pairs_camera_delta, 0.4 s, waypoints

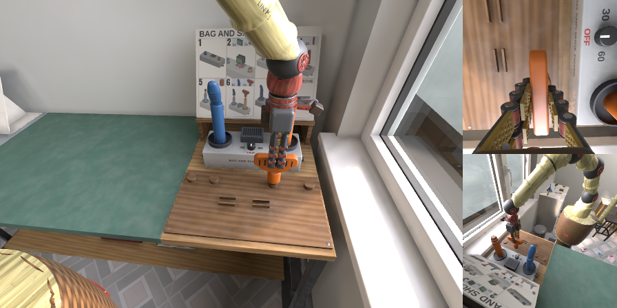R 128 14 628, 6 75 65, 12 -66 74, 21. Base. Camera 517, -5 -75 -66

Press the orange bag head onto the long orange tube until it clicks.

position x=+12 y=-134 z=-56 rotation rx=-0.2 ry=-0.1 rz=+0.1 grip=-11 | base forward=+0 left=+0 turn_left=+0.0
